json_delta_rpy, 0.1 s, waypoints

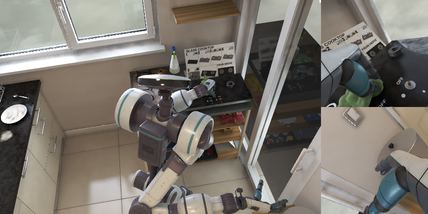R 81 -617 249, 95 -27 -17, -29 -95 -12, 119, tips 21 -14 152, 30 130 154, 6 130 155. L 762 9 103, 36 -6 -93, -93 -12 -35, 1, tips 15 -45 153, 30 -64 155, 4 -70 156. Base. Camera -701 -526 1660, 54 39 -74, 51 -86 -8

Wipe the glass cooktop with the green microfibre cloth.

{"right": {"position": {"x": 0.6, "y": 1.4, "z": 0.7}, "rotation": {"roll": -0.1, "pitch": 0.3, "yaw": 0.0}, "thumb": {"thumb_x": -0.1, "thumb_y": 0.1, "thumb_z": 0.0}, "index": {"index_x": 0.1, "index_y": -0.1, "index_z": 0.0}, "middle": {"middle_x": 0.0, "middle_y": -0.1, "middle_z": 0.0}}, "left": {"position": {"x": 29.3, "y": 29.0, "z": -10.0}, "rotation": {"roll": 0.1, "pitch": 0.5, "yaw": 0.0}, "grip": 0.00, "thumb": {"thumb_x": 10.9, "thumb_y": -38.8, "thumb_z": -17.0}, "index": {"index_x": -1.9, "index_y": 25.6, "index_z": -12.9}, "middle": {"middle_x": 2.3, "middle_y": 16.8, "middle_z": -7.9}}, "base": {"forward": 0.0, "left": 0.1, "turn_left": 0.0}}
